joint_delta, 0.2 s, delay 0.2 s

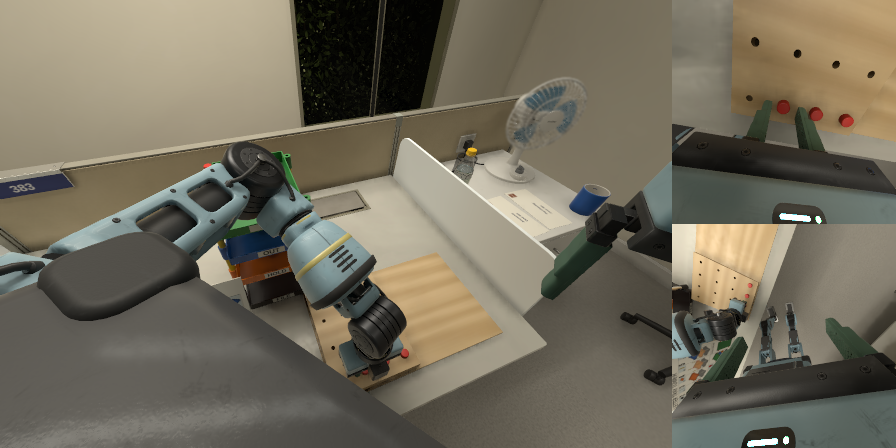R joints 113 29 -62 116 -69 115 -87, 347 -116 454, 0 0 -100, 0 -100 0, 110. L joints 98 21 -124 115 65 -62 -24, 321 89 51, 2 1 -100, 80 -61 1, 34. Torso joints 482. Base. Head 32 44. Camera 128 44 658, 61 38 -69, 53 -85 0

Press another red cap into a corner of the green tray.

L481495493484484508501500 B500500500
